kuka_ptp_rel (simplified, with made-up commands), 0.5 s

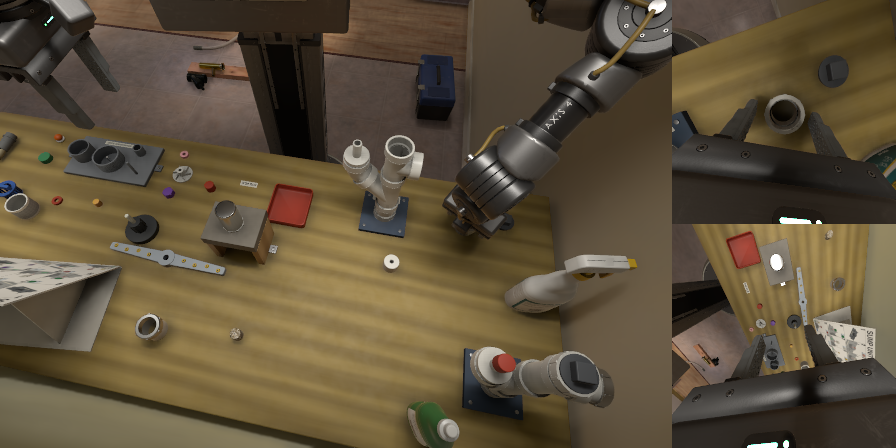R joints 135 22 -108 120 -68 35 109, 420 -140 402, 0 0 -100, 98 -18 0, 55. L joints 90 47 -132 101 -68 -4 102, 385 453 34, -25 22 -94, 67 75 0, 72. Torso joints 753. Base. Camera 746 179 723, -45 -2 -89, -4 100 -1

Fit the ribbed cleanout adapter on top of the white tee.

R: PTP_REL {A1 0.00, A2 -0.05, A3 0.01, A4 -0.03, A5 0.00, A6 0.01, A7 0.02}
L: PTP_REL {A1 -0.07, A2 0.01, A3 0.00, A4 0.13, A5 0.01, A6 -0.10, A7 0.12}
L: GRIP(36.9)
